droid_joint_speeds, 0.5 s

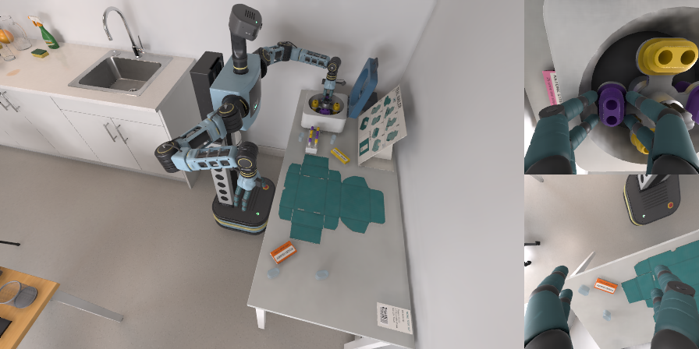R joints 99 128 -81 133 -83 106 115, 218 -471 272, 0 0 -100, 34 94 0, 112, tips 19 -66 131, 19 66 131, -19 66 131, -19 -66 131. L joints 38 72 -43 89 -104 87 -79, 455 456 111, 1 0 -100, -1 -100 0, 36, tips 19 26 131, 19 -26 131, -19 -26 131, -19 25 131. Torso joints 715. Base. Camera 403 -987 1094, -16 59 -79, 97 25 -1

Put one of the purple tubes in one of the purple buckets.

[0.00, 0.00, 0.00, 0.00, 0.00, 0.00, 0.00, 0.00, 0.000, 0.000, 0.000, 0.000, 0.000, 0.000, 0.000, 0.000, 0.000, 0.000, 0.000, 0.000, 0.14, 0.07, 0.08, 0.25, 0.10, 0.25, 0.06, 0.66, 0.000, 0.000, 0.000, 0.000, -0.002, 0.000, 0.000, 0.000, 0.000, 0.000, 0.000, 0.000, 0.000, 0.000, 0.000, 0.000]
